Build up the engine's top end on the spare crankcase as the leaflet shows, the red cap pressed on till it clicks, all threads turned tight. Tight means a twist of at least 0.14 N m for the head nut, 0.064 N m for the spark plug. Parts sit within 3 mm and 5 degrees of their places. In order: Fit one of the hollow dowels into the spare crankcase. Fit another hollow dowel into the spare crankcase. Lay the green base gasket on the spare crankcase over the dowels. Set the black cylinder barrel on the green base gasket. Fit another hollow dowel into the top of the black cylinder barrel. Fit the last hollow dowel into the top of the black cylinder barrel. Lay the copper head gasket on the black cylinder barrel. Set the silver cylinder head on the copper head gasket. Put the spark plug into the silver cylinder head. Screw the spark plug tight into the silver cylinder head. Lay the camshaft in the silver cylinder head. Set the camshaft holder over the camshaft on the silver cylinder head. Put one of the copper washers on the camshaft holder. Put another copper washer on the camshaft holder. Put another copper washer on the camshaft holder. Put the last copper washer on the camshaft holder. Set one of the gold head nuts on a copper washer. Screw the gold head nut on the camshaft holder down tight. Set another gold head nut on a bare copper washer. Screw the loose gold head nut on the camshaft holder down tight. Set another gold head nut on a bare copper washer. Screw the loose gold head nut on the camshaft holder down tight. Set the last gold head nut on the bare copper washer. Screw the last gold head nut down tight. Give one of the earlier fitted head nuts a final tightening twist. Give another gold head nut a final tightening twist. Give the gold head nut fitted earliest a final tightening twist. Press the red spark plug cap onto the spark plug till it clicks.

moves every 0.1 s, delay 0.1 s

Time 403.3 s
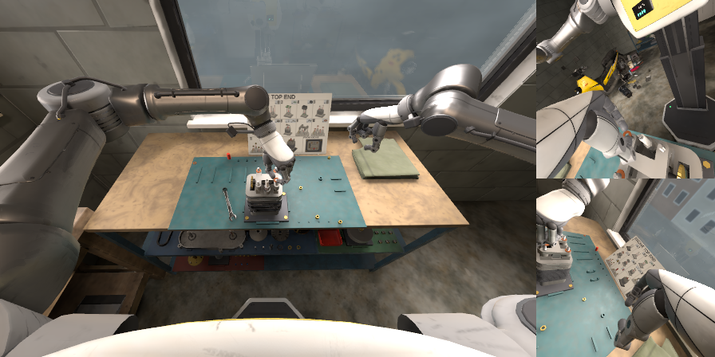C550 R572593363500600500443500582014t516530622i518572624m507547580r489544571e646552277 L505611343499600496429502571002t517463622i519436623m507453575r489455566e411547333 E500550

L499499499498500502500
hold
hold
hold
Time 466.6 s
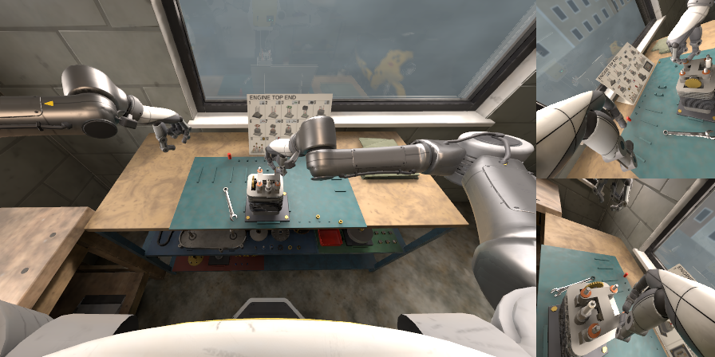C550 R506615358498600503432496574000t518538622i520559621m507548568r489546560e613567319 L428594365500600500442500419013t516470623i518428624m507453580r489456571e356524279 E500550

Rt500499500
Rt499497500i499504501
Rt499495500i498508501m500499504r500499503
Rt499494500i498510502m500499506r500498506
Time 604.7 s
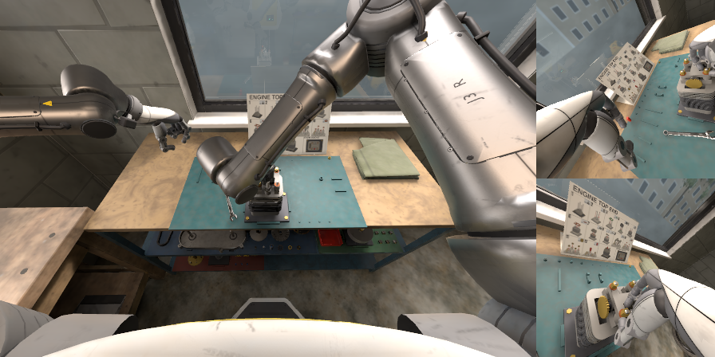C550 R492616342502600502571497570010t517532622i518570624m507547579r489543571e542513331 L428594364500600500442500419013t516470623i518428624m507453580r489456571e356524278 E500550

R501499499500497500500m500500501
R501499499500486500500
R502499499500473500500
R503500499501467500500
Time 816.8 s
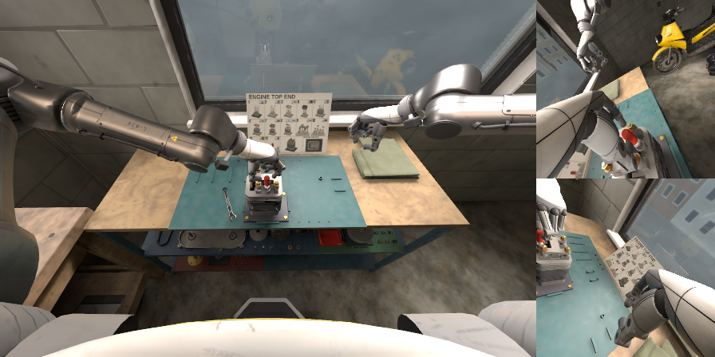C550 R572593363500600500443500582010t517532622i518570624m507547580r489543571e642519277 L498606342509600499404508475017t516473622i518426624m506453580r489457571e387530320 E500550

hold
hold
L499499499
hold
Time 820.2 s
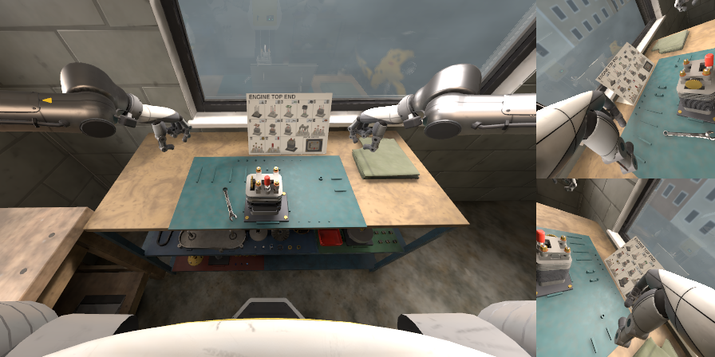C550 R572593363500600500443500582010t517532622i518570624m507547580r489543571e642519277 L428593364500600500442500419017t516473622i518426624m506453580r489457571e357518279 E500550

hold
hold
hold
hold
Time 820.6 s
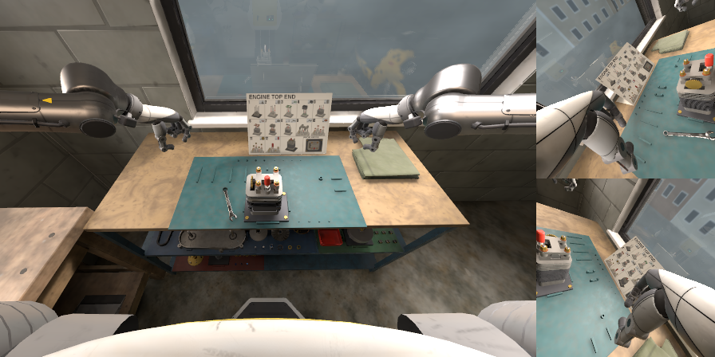C550 R572593363500600500443500582010t517532622i518570624m507547580r489543571e642519277 L428593364500600500442500419017t516473622i518426624m506453580r489457571e357518279 E500550

done
